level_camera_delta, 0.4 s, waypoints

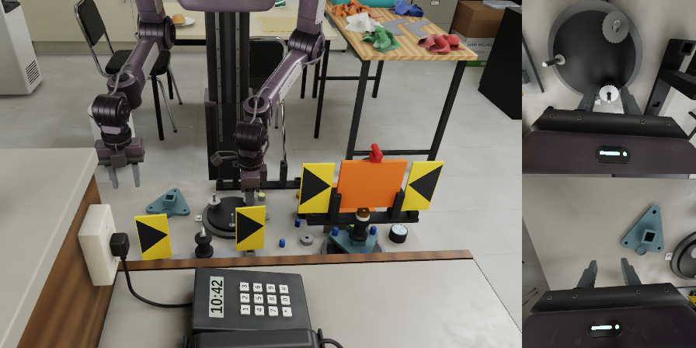R -330 653 860, 0 100 0, 99 0 17, 44. L -12 727 886, 0 100 0, -7 0 100, 44. Base. Camera 764, 2 58 81, 100 -3 0

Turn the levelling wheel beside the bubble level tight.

R500500500500500500500 L500500500500500500460 B500500500
